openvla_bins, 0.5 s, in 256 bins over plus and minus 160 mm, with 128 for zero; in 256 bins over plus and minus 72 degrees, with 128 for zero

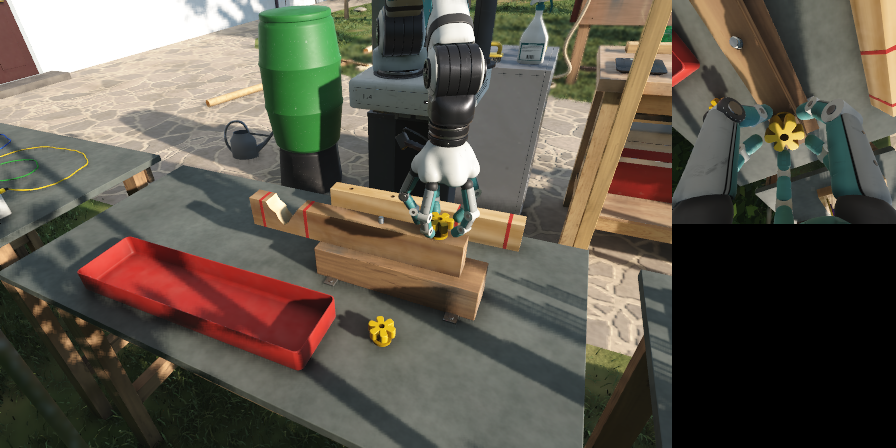R 182 -8 725, 6 82 56, 95 13 -29, 56, tips 0 -36 147, 35 -11 147, 21 29 146, -22 30 147, -35 -12 147. Base. Camera 584, -6 -83 -56

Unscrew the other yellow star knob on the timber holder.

128 127 128 134 211 185 91 128 128 128 128 128 128 128 128 128 128 128 128 128 128 128 128 128 128
